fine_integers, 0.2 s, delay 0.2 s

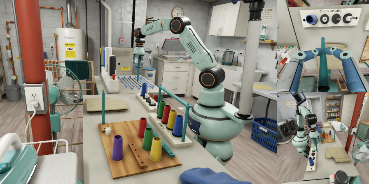R 301 -478 296, 0 1 -100, 51 86 1, 9, tips 0 -12 146, 12 7 146, -10 6 146. Base. Camera 683 919 525, -26 -92 -29, -97 25 5
30081,-47833,29576,-8255,-30287,-123,902,0,-1191,14611,1158,670,14601,-1047,634,14622,0,0,0

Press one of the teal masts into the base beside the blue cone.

24760,-56136,27882,-7943,-30373,-123,0,0,304,13763,-779,-412,13362,894,-551,13271,-1,-2,-1
